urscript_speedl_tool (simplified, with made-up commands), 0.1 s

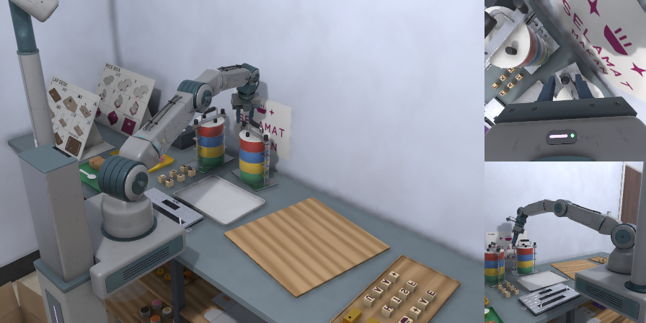R 14 848 1946, -5 95 29, 98 0 17, 40. Base. Camera 1091, 0 47 88, 100 -1 0

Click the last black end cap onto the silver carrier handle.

speedl(in_tool([0.027, -0.011, -0.135, 0.00, 0.00, 0.00]), a=5)
rq_move(163)
set_base([0.000, 0.000, 0.00])
